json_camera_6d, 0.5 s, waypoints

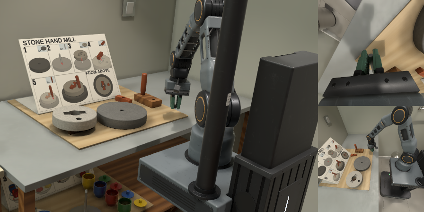R 66 -3 1620, -10 95 28, -99 -7 -14, 13. Base. Camera 625, 10 -93 -35
{"arm": {"position": [0.066, -0.003, 1.620], "rotation": [0.115, 0.293, -0.949, -0.988, -0.065, -0.140], "gripper": 0.013}, "base": [0.000, 0.000, 0.000]}

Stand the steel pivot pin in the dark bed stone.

{"arm": {"position": [0.022, -0.052, 1.591], "rotation": [-0.140, -0.270, -0.953, -0.961, -0.196, 0.197], "gripper": 0.000}, "base": [0.000, 0.000, 0.000]}
